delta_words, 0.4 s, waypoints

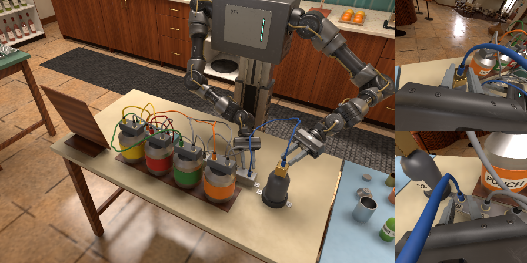R 214 862 828, 3 53 -85, -100 0 -4, 29. L 323 719 727, -80 37 -48, -51 0 86, 28. Base. Camera 935, 0 63 77, 100 0 0

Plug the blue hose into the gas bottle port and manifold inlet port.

R right 1 up 27 away 146 tipaway 6 ccw 2 tipleft 3 L right 59 up 16 away 25 tipaway 0 B500500500
